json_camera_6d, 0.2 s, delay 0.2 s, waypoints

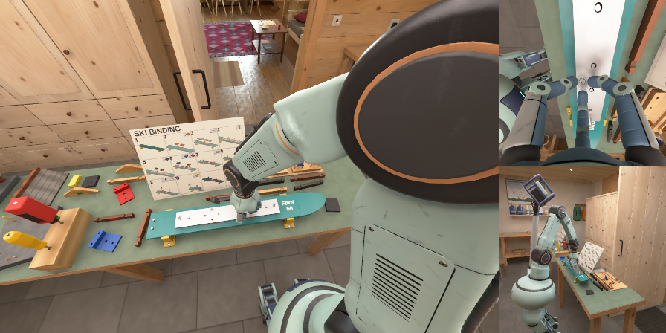R -14 161 619, 1 62 79, 36 -74 57, 19, tips 0 -17 146, 15 9 147, -15 8 147. Base. Head -9 52. Camera 678, 0 -62 -78
{"arm": {"position": [-0.014, 0.161, 0.619], "rotation": [-0.932, -0.279, 0.230, 0.362, -0.735, 0.573], "gripper": 0.019, "thumb": [0.000, -0.017, 0.146], "index": [0.015, 0.009, 0.147], "middle": [-0.015, 0.008, 0.147]}, "base": [0.000, 0.000, 0.000], "head": [-0.150, 0.901]}

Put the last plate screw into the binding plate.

{"arm": {"position": [0.005, 0.131, 0.623], "rotation": [-0.933, -0.277, 0.232, 0.361, -0.731, 0.580], "gripper": 0.019, "thumb": [0.000, -0.017, 0.147], "index": [0.015, 0.009, 0.146], "middle": [-0.014, 0.008, 0.146]}, "base": [0.000, 0.000, 0.000], "head": [-0.149, 0.901]}
